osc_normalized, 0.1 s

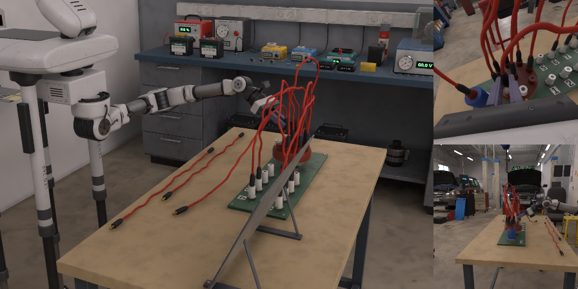R 842 328 986, 83 -23 -51, -27 -96 -1, 14. Base. Camera 1331 -1377 1566, -38 86 -35, 91 41 0

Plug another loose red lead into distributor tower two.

[0.003, 0.021, -0.040, -0.016, -0.007, 0.000, 0.99, 0.000, 0.000, 0.000]
